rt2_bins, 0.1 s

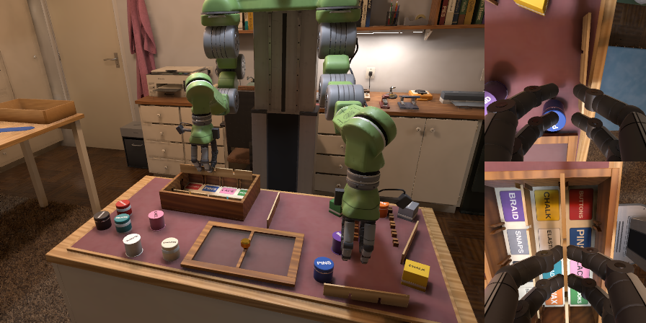R 371 -167 931, 0 -1 -100, -100 1 0, 0, tips 18 -7 146, 18 7 146, -18 7 146, -18 -7 146. L 667 293 921, 9 0 -100, 99 6 9, 15, tips 18 16 147, 18 -15 147, -18 -15 147, -18 15 146. Base. Camera 1259 251 1374, -87 -29 -40, -30 95 -3

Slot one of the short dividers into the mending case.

0 128 128 128 128 128 128 255 128 128 128 128 128 128 128 128 128 128 128 128 135 140 125 128 128 130 223 128 128 128 128 128 128 128 128 128 128 128 128 128 128 128
